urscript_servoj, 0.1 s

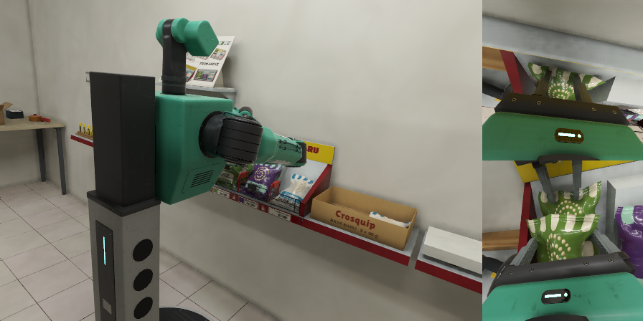R joints 76 -1 -104 97 4 -91 102, 602 157 88, 94 10 -34, 11 -99 0, 110. L joints 87 32 -86 89 74 -84 57, 700 152 129, 27 0 -96, 1 -100 0, 44. Torso joints 603. Base. Camera -554 -712 496, 78 57 -26, 60 -79 8
servoj([1.3300, -0.0164, -1.8133, 1.6984, 0.0785, -1.5878, 1.7853]) # right
rq_move(0) # right
servoj([1.5122, 0.5655, -1.5000, 1.5502, 1.2929, -1.4575, 1.0000]) # left
rq_move(152) # left
set_torso([0.603])
set_base([0.000, 0.000, 0.0000])

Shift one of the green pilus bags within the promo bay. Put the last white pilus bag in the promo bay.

servoj([1.3310, -0.0175, -1.8109, 1.7515, 0.0799, -1.6413, 1.7875]) # right
servoj([1.5112, 0.5660, -1.5006, 1.5501, 1.2881, -1.4532, 1.0000]) # left
